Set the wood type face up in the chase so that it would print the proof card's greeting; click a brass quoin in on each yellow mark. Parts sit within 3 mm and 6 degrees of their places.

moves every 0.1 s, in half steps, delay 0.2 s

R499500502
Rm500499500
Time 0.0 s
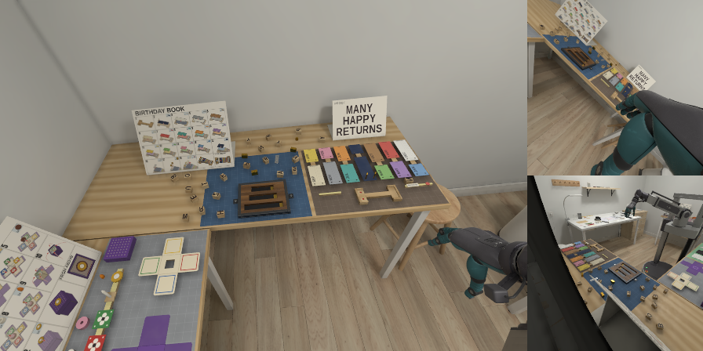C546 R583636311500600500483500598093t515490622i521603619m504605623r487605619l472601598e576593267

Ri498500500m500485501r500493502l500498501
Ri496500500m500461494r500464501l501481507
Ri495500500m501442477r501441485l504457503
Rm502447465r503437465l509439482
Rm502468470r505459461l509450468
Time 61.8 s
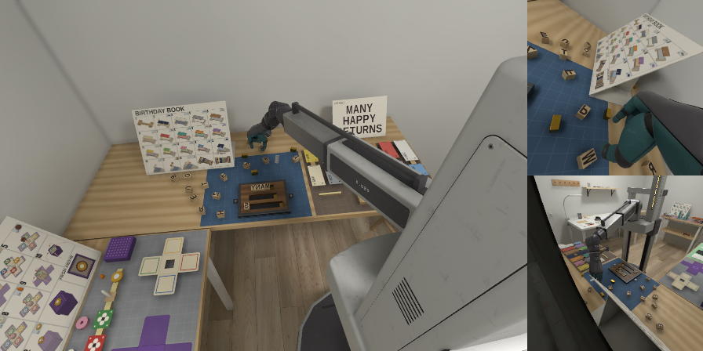C546 R473689485500600498415501553020t515520622i515575623m507536587r491531578l482532570e509636453

R507520541503534499500
R505514523503520499500
R503508510
hold
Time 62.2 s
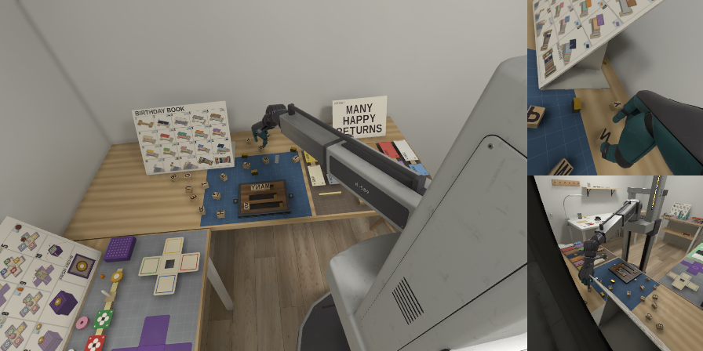C546 R474693496500600499436501577020t515520622i515575623m507536587r491531578l482532570e507639455

R502500501
hold
hold
hold
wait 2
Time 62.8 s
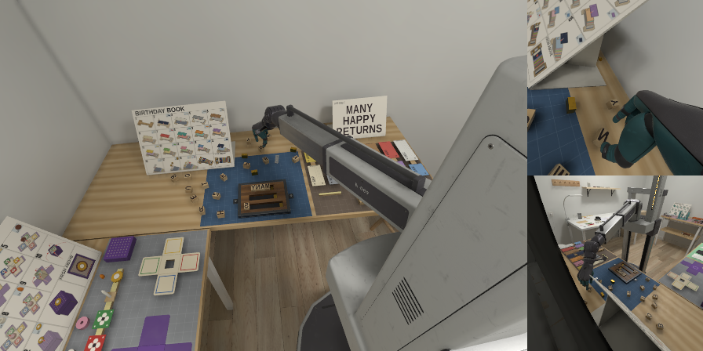C546 R475694497500600500439500579020t515520622i515575623m507536587r491531578l482532570e506640455

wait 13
R502506501500502500500
R501512503
R501518503
R502522501t500504499i500491499
R502524501t500507499i500488499
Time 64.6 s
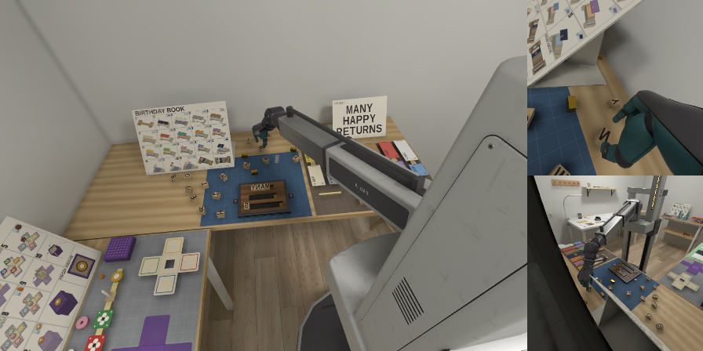C546 R475696497500600500439500580020t515520622i515575623m507536587r491531578l482532570e506641455

R500520500t500506500i500490499
R502516501i500496500
R502512501t500499500i500501500
Rt501507498i501494499m500499498r500500498l500500499
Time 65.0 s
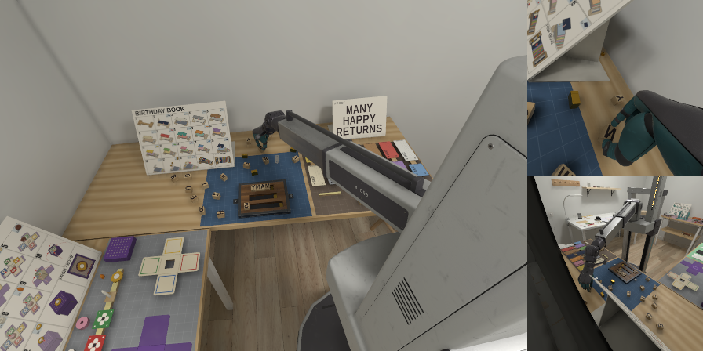C546 R474701497500600500439500580011t515525622i515565623m507536587r491531578l482532570e505645456

Rt501514495i502487497m500498496r500499496l501499497
Rt502518495i503483496m500498496l502499496
Rt501516495m500498496r500499496l502500496
Rt501517495i502483496m500498496r500499496l502500496
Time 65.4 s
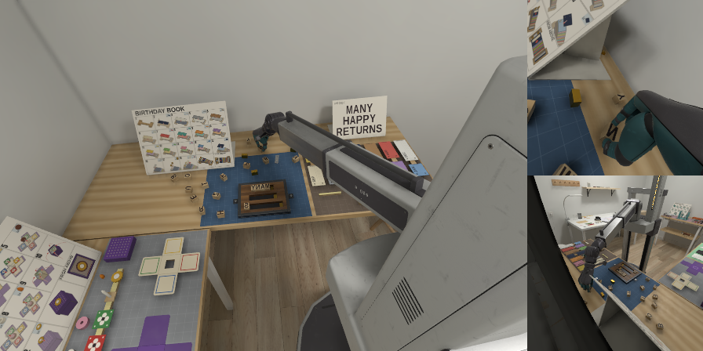C546 R474702497500600500439500580008t515526621i516565622m507535584r491531576l482531568e505647456

Rt501516495m500498496r500499496l501499496
Rm500499496r500499496l501499496
Rm500499496r500499496l500499496
R502498501m500499496r500499496
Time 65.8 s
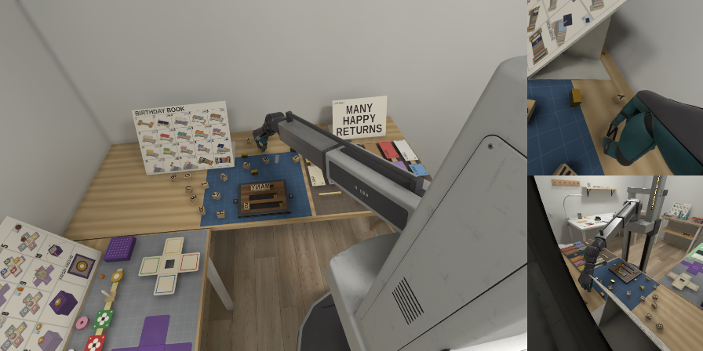C546 R474702497500600500439500580007t515526622i515564622m507533579r492529572l484530562e505647456

R502492501m500499496r500499496l500500498
R503486499499502502500m500499496r500499496l500501498
R502474494
R500462483500504500500m500500497r500500496l500501499
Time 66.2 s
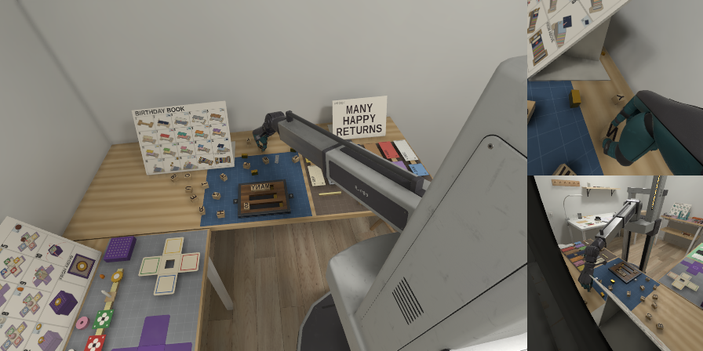C546 R474701497500600500440500580006t515526622i515564622m507532574r492528568l483530558e506646455

R498452459500508500500
R495452435500512500500
R494460409500518500500t502517495m500501498r500501497
R492468389500522500500
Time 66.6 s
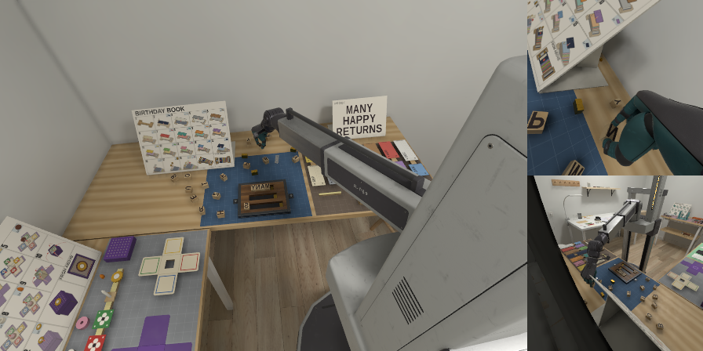C546 R474693490500600500444500583006t515526622i515564622m507532572r492528565l483531557e505639450

R490478378498522499500
R489488375498524499500
R489496373499524497500
R492500372499524497500
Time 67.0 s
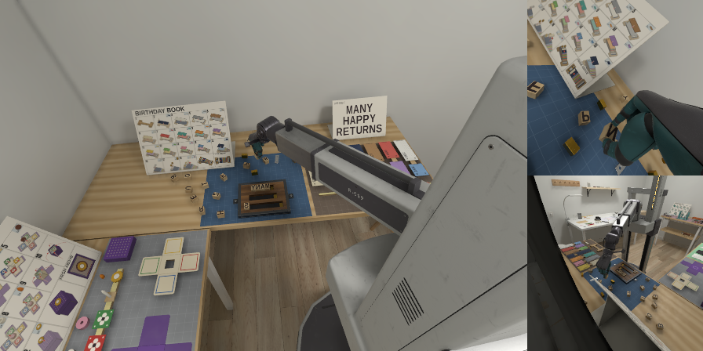C546 R471686462499600501460499592007t515526622i515564622m507533570r492529564l483531556e501632417

R490504371498524499500
R489510375498524499500
R489520380498524499500
R492526385498522499500
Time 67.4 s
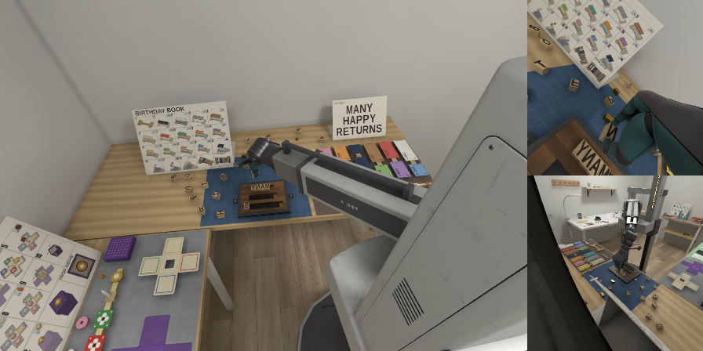C546 R469687433500600501478499598007t515526622i515564622m507533570r492529564l483531556e497632390

R493528406496518499500
R493528430496514499500
R496522458498508499500
R498516480498504499500
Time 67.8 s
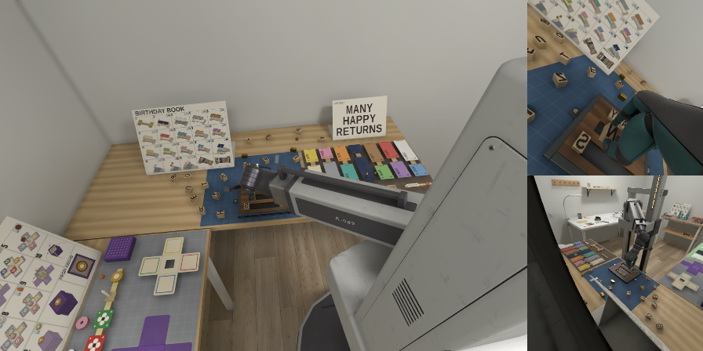C546 R467692413500600501491499600007t515526622i515564622m507533570r492529564l483531556e494636374

R500508494
hold
hold
R501500503
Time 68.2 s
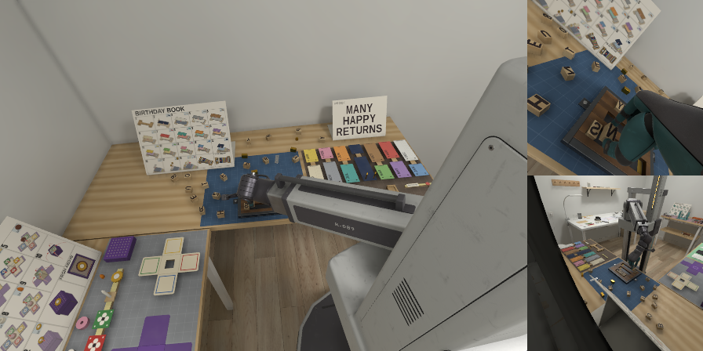C546 R467695409500600500494500600007t515526622i515564622m507533570r492529564l483531556e493638368

R501504503499502497500
R501510503
R501512503
R501510503
R502510501
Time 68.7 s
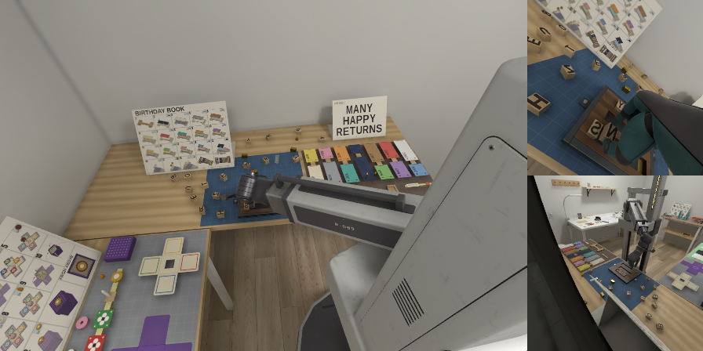C546 R467696409501600500495500600007t515526622i515564622m507533570r492529564l483531556e492639369

R502510501
R501510503
R501510503
R499508502
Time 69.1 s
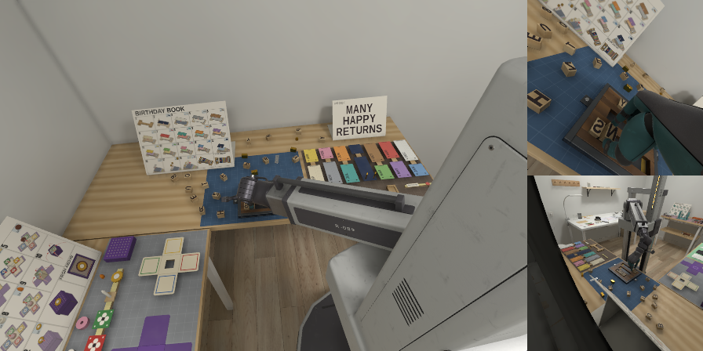C546 R467698409501600500495500600007t515526622i515564622m507533570r492529564l483531556e492641369

R495506502
hold
hold
R502500501
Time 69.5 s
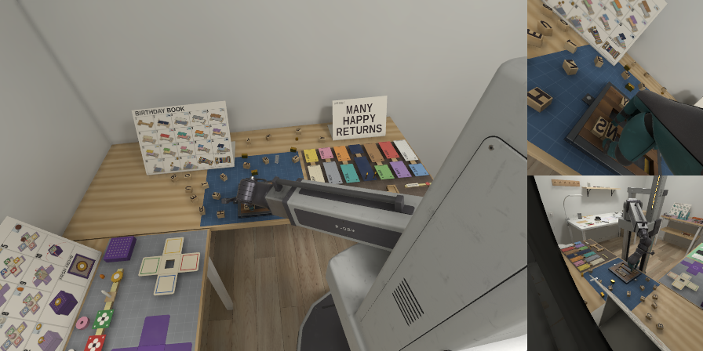C546 R466700409501600500495500600007t515526622i515564622m507533570r492529564l483531556e491643369

hold
Rt502513496i502488497r500500499
R499500502t501505499i501496499l501500500
R499498502t500499500i500501500r499500500l499500500
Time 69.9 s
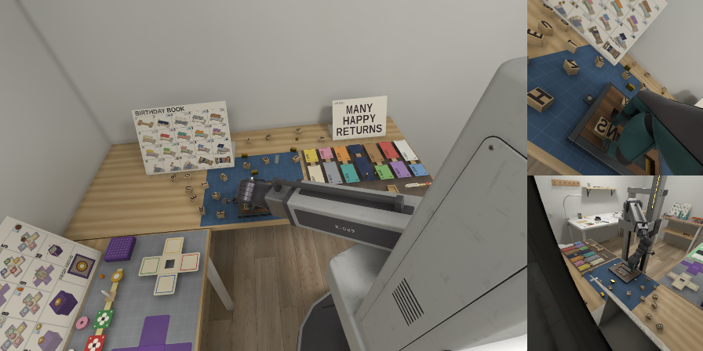C546 R466700409501600500495500600007t515526622i515564622m507533570r492529564l483531556e491643369

R499498502r499500500l499500500
Rt500499500r500500499l500500501
Rt500499500i499500500r501500500l501500500
Rt500497500i499502501
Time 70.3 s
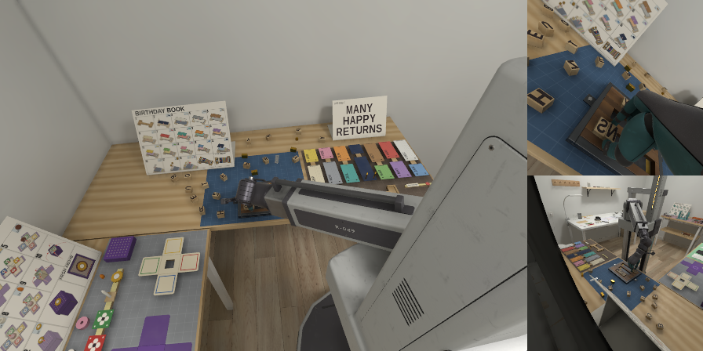C546 R465700409501600500495500600010t515524622i515566623m507533570r491529564l482531556e491643369

Ri499503500
R502500501i500502500m500500501r500500501l500500501
Rt500501500i500503500m500502505r499501507l500499505
Rt500502500m500502510r499501506l500500509
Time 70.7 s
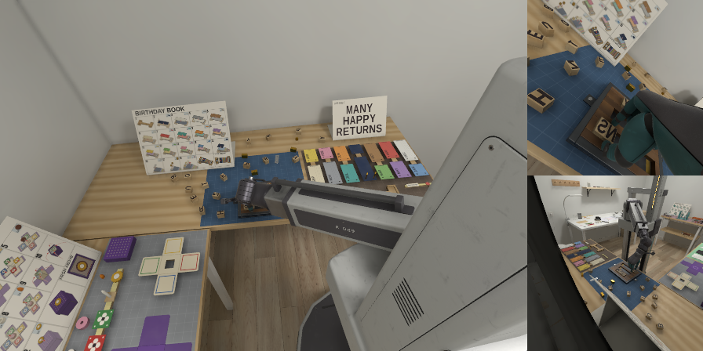C546 R465700409501600500495500600013t515522622i515568623m507533570r493529564l483531556e491643369

Rt500503500m500500510l500501510
Rm499502509r500501503l500501508
Rr500501503l500501504
R501496503m500503504r500501503
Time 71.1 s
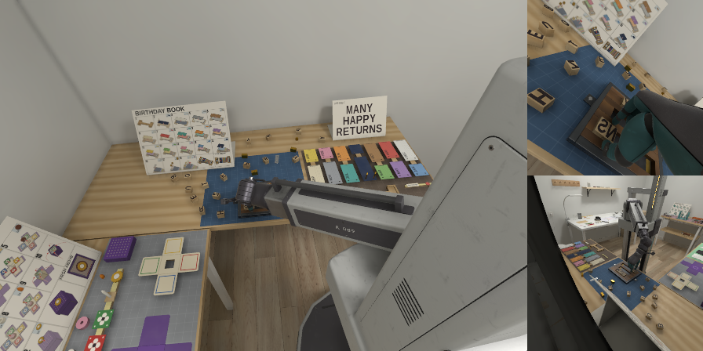C546 R466700409501600500495500600013t515524622i515571623m507534581r492530572l482531565e491643369

R501492503m500501503r499501503l500501502
R501484503r499501503l500501502
R501476503t500498500i500502500m500500502l500501502
R503472510501494498500t500495500i500504500r500500502
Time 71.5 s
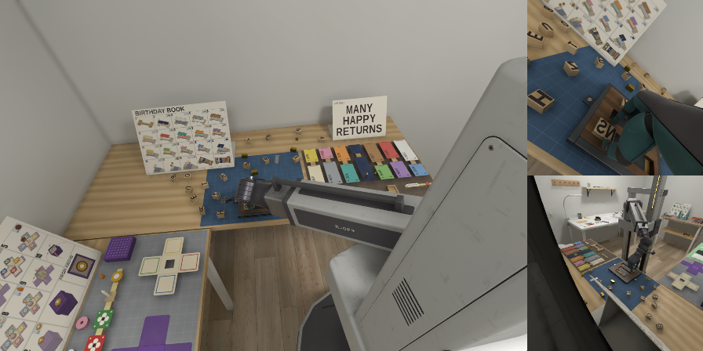C546 R465698409501600500495500600014t515525622i515571623m506536585r491531576l481532568e491641369

R505470523499484496500i500504500l501500501
R506470542499470496500t500497500l501500501
R509474558502456494500
R512478574503442491500l500500501
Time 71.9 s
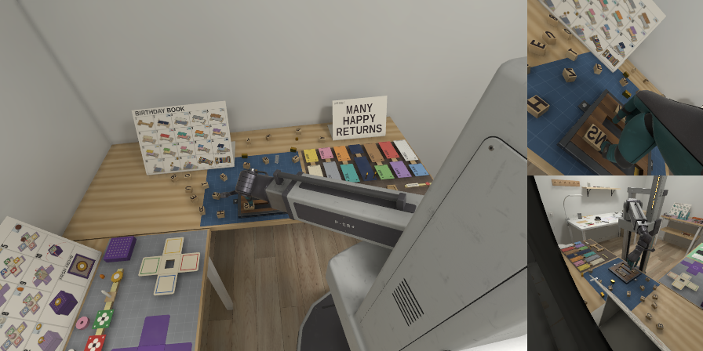C546 R466693412504600500486501599019t515521622i515574623m506536587r491531578l482532569e492637371

R514482588506432489500
R514486592507430492500
R515486590509430493500
R513488577508440494500
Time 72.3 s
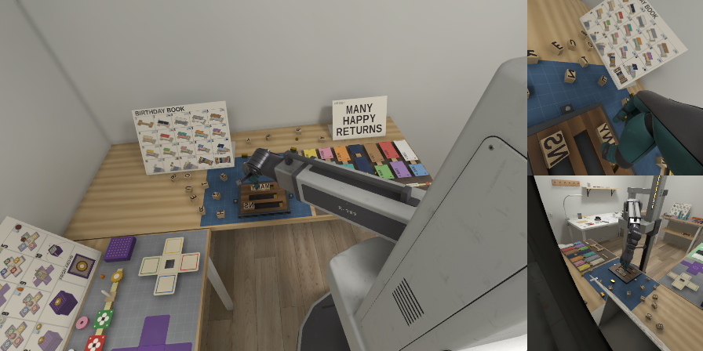C546 R469688432511599507438501578020t515520622i515575623m506536587r491531578l482532570e501633391

R513490566508452496500
R509494546504466499500
R506496525504480501500
R504498512502492501500
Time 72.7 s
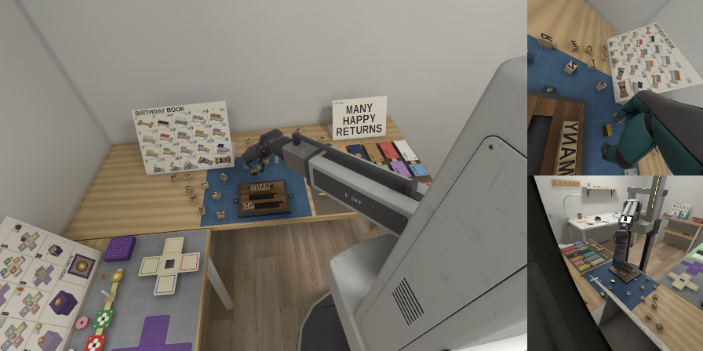C546 R471686446510598516413501550020t515520622i515575623m506536587r491531578l482532570e507631407

R502498505500498500500
hold
R500500500
hold
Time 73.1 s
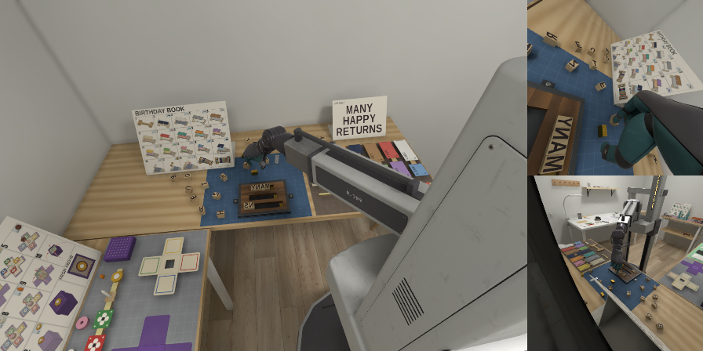C546 R471685447509598517412500547020t515520622i515575623m506536587r491531578l482532570e508631409

hold
hold
R502502501
hold
hold
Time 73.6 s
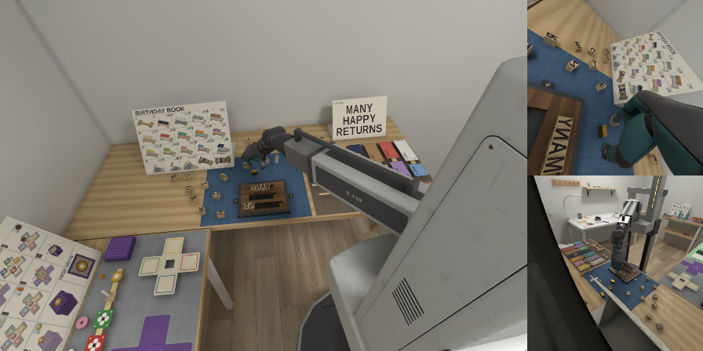C546 R471685447509598517412500547020t515520622i515575623m506536587r491531578l482532570e508631409

hold
B504498500
B515494500
B529489500
B540484500
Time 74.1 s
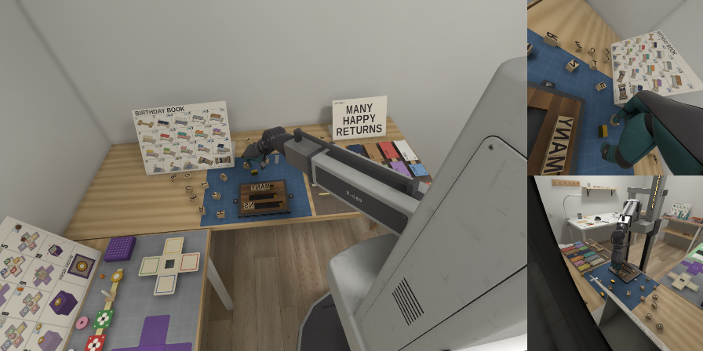C546 R472685448509598518412500547020t515520622i515575623m506536587r491531578l482532570e509632412

B546482501
B548481501
B544483500
B535486500
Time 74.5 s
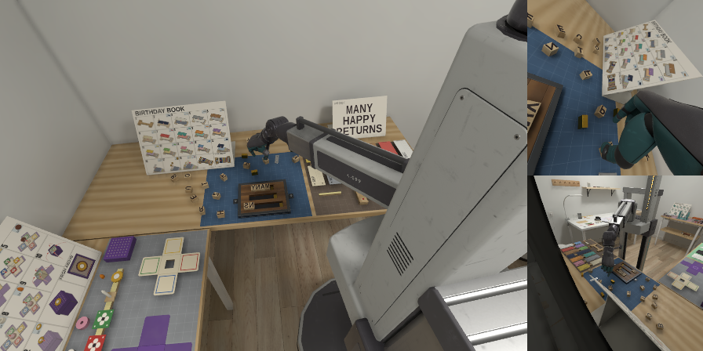C546 R475686468509598517412500547020t515520622i515575623m506536587r491531578l482532570e513632432

B521492500
hold
hold
hold
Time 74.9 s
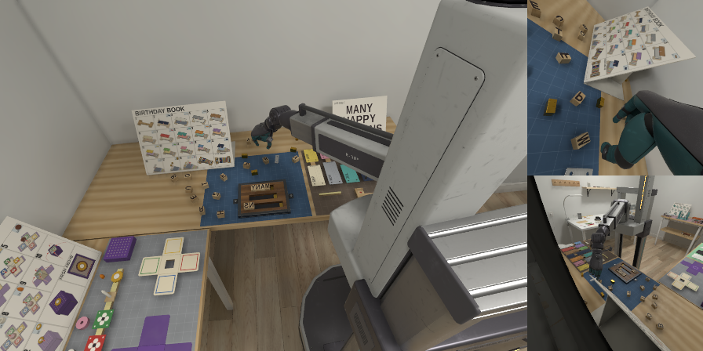C546 R478686481509598517412500547020t515520622i515575623m506536587r491531578l482532570e515632442

hold
R504502512500492500500
R507504524503482499500
R511506542507468498500
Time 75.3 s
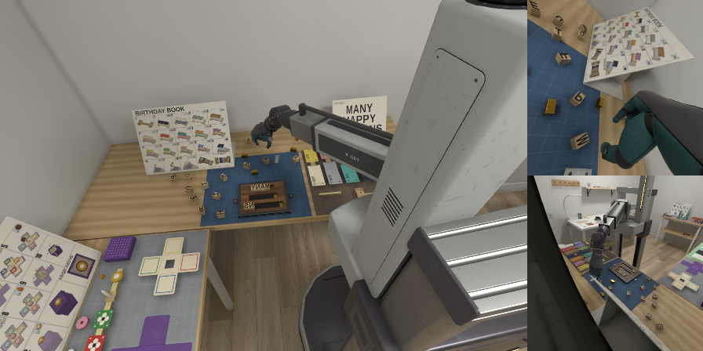C546 R478686481509598517412500547020t515520622i515575623m506536587r491531578l482532570e515632443

R515508560509454499500
R517512578509440499500
R521516592513428500500
R522518595514426503500
